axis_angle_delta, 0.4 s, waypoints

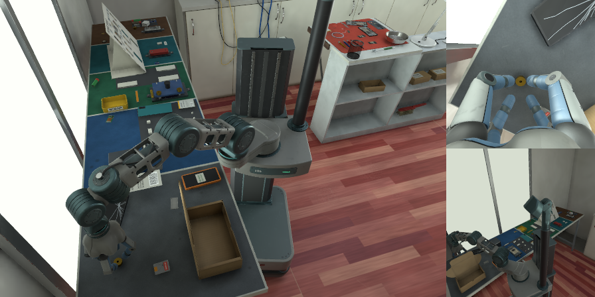R 549 -467 58, 0 0 -100, -18 98 0, 40, tips 0 -30 158, 30 0 158, 0 30 157, -30 0 158. Base. Camera 945 -125 933, -70 -3 -71, -3 100 0

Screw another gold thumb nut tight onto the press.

position: -0.2 -0.2 -4.0; rotation: -0.96 0.16 -0.25 0.4; gripper: 4.0; thumb: 0.0 0.0 0.0; index: 0.0 0.0 0.0; middle: 0.0 0.0 0.0; ring: 0.0 0.0 0.0
base: 0.0 0.0 0.0
